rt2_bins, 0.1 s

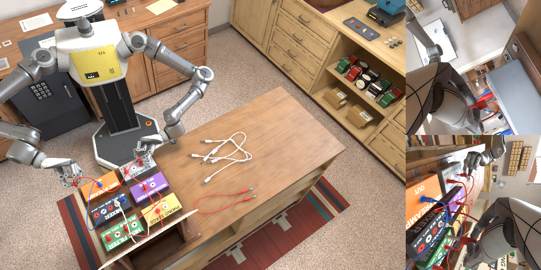R 734 -192 207, 79 20 -59, -24 97 0, 0, tips 18 39 122, 19 63 124, 7 49 68, -11 47 60. L 645 76 94, 76 -62 -20, 62 78 -5, 1, tips 18 -38 122, 19 -62 124, 7 -49 67, -11 -46 60. Base. Camera 1349 121 1288, -52 20 -83, 34 94 2

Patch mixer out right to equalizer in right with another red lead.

0 128 128 128 128 128 128 255 128 128 128 128 128 128 128 128 128 128 128 128 128 128 127 128 128 128 255 129 122 126 129 133 126 128 128 129 128 128 128 128 128 128
